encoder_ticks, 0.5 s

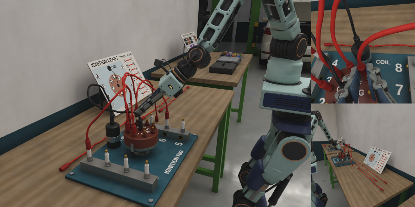R joints -61 36 -11 115 -118 19 147, 492 412 985, 67 24 -70, 34 -94 0, 15. Torso joints 417. Base. Camera 94 1140 1328, 39 -85 -36, -91 -42 0
1357,2453,1921,3354,709,2266,3720,15,417,0,0,2048

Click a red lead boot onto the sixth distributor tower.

1383,2495,1950,3348,637,2295,3793,0,417,0,0,2048
